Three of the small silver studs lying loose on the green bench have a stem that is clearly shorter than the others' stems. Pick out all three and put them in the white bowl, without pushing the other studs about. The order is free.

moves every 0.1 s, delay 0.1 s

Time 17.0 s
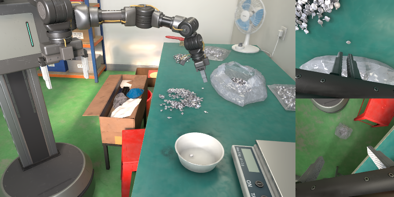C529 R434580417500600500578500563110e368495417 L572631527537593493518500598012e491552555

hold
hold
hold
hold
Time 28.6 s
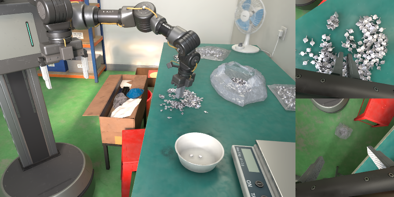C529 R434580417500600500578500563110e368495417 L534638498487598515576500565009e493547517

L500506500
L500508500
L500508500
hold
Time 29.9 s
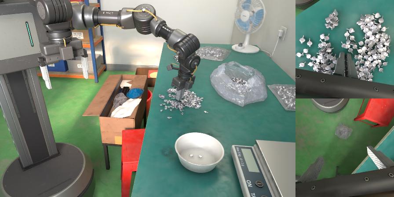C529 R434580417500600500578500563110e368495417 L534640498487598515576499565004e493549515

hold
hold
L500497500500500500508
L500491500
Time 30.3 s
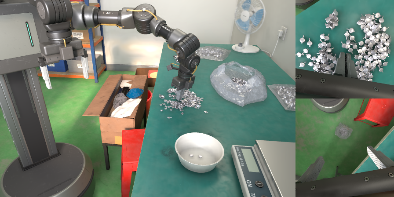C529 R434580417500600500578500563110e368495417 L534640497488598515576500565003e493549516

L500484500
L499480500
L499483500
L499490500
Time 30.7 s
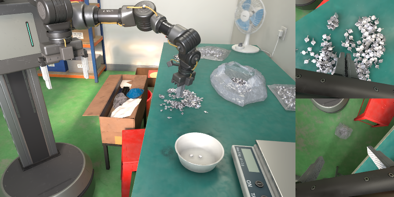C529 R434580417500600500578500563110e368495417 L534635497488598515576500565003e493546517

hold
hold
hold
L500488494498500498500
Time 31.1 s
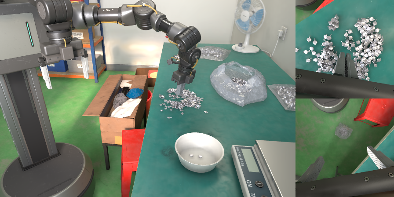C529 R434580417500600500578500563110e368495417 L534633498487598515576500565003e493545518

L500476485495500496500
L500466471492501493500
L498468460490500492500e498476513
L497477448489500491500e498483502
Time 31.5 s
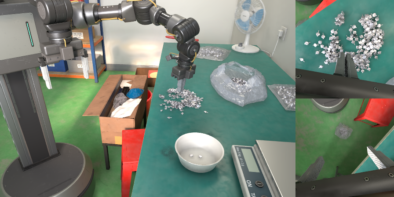C529 R434580417500600500578500563110e368495417 L534625490494599508576500565003e493540522

L497490443490500492500
L497498440491500493500
L497500438491500493500
L497499438490500492500
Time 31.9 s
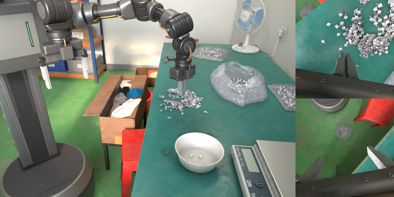C529 R434580417500600500578500563110e368495417 L533621469504600495576500565003e493536519

L497498439490500492500
L496498438490500492500
L497499439491500492500
L497499439491500492500
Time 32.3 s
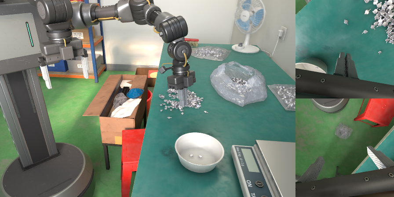C529 R434580417500600500578500563110e368495417 L532620442516597482576500565003e490539506

L497498440491500492500e490504468
L496498439490500492500e489505468
L496498439490500492500
L497499439490500492500
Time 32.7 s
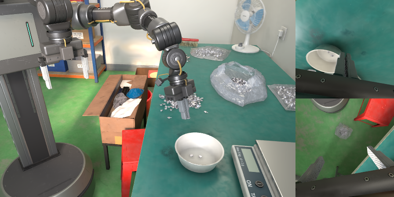C529 R434580417500600500578500563110e368495417 L531619422524593472576500566003e487540496

L498500440491500492500
L500509448492500492500
L502520457493500493500
L505532472495500495500
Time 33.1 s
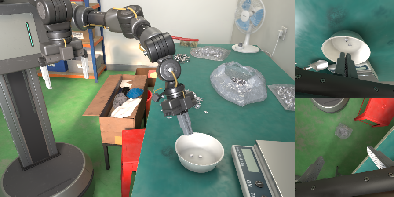C529 R434580417500600500578500563110e368495417 L531622399534586461576500566003e479548479

L507537483496500497500
L507535491497500498500
L506529494498501498500
L503516497
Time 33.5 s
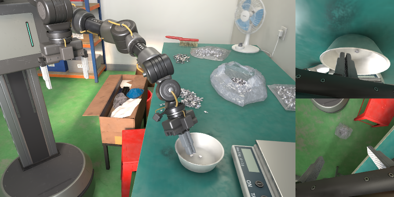C529 R434580417500600500578500563110e368495417 L533634394536583458576500566003e475558473

L501507499
hold
L500500501
hold
L500499500500500500513
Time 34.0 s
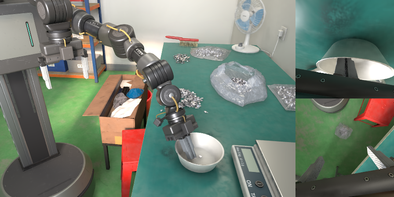C529 R434580417500600500578500563110e368495417 L533637393537583457576500565003e473562471

hold
hold
hold
L499494502
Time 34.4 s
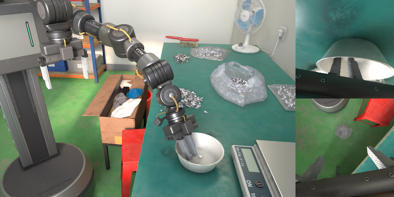C529 R434580417500600500578500563110e368495417 L533637393537583457576500565016e473562471

L497483504
L495468507e518469519
L492455509
L487450514502500502500
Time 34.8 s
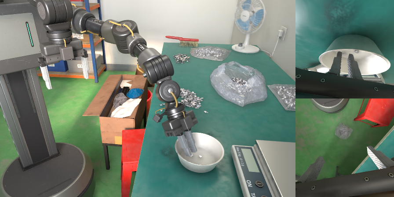C529 R434580417500600500578500563110e368495417 L533632394537583457576500565016e477556476

L482451519504500503500
L477455524506500505540
L473460528508500507540
L474467528509500508540e502468514
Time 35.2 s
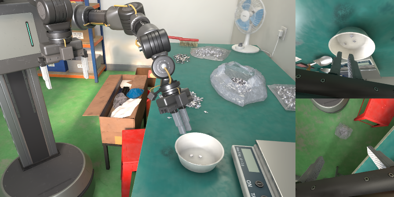C529 R434580417500600500578500563110e368495417 L526614401534585460576500565016e482541485

L478475522507500506540e500474509
L486485514505500504540
L493493506503500502540
L498499502502500502540
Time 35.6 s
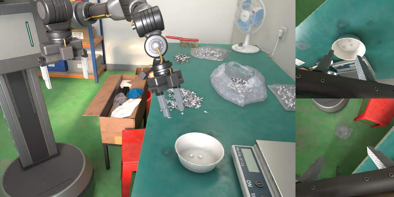C529 R434580417500600500578500563110e368495417 L518603409528591468576500565062e483531490

L499501500501500501533
hold
hold
L500499500
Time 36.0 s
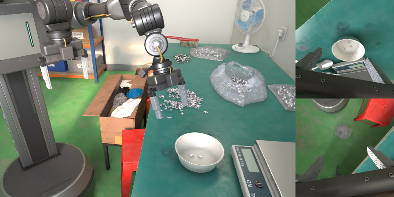C529 R434580417500600500578500563110e368495417 L518603410526591469576500565110e483531489

hold
hold
hold
hold
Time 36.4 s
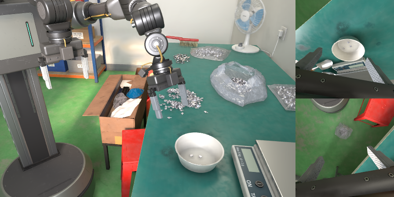C529 R434580417500600500578500563110e368495417 L518603410526591469576500565110e483531489

hold
hold
hold
hold
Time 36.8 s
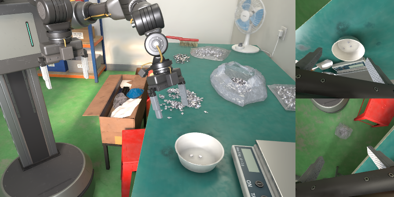C529 R434580417500600500578500563110e368495417 L518603410526591469576500565110e483531489

done
